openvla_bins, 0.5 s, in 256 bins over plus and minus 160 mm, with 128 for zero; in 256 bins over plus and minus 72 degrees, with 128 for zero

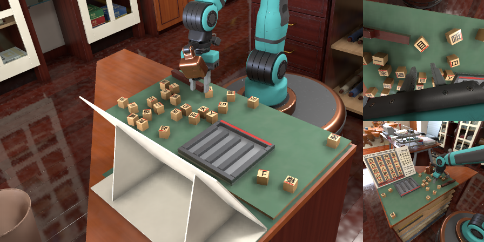R 58 -108 1264, 2 89 45, 89 19 -41, 36. Camera 1430, -9 -81 -58

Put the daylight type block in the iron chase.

93 158 99 131 157 148 83
